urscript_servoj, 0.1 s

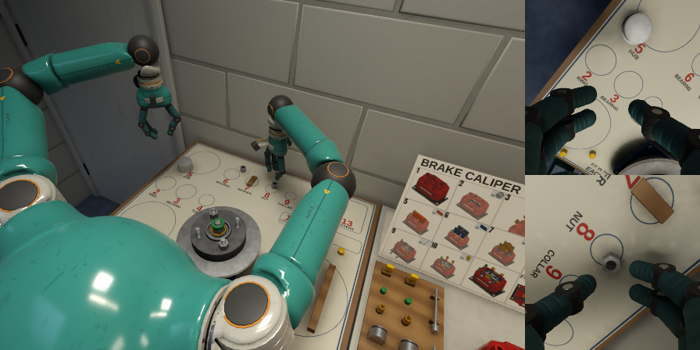R joints 116 36 -72 61 91 -94 6, 622 -58 71, -1 -1 -100, 72 70 -2, 28, tips 0 -23 145, 12 22 146, -12 22 146. L joints 125 83 -73 105 -69 101 1, 479 259 211, 0 0 -100, 62 -78 0, 27, tips 0 23 145, 12 -21 146, -12 -22 146. Torso joints 373. Base. Camera -61 -296 710, 68 28 -67, 42 -91 5
servoj([2.0212, 0.6250, -1.2610, 1.0592, 1.5874, -1.6466, 0.1066]) # right
rq_move(199) # right
set_thumb([0.000, -0.023, 0.145]) # right
set_index([0.012, 0.022, 0.146]) # right
set_middle([-0.012, 0.022, 0.146]) # right
servoj([2.1839, 1.4486, -1.2674, 1.8345, -1.2091, 1.7655, 0.0215]) # left
rq_move(200) # left
set_thumb([0.000, 0.023, 0.145]) # left
set_index([0.012, -0.021, 0.146]) # left
set_middle([-0.012, -0.022, 0.146]) # left
set_torso([0.373])
set_base([0.000, 0.000, 0.0000])

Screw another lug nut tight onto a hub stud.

servoj([2.0170, 0.6203, -1.2630, 1.0498, 1.5790, -1.6373, 0.1001]) # right
rq_move(198) # right
set_thumb([0.000, -0.022, 0.145]) # right
rq_move(201) # left
set_middle([-0.012, -0.021, 0.147]) # left
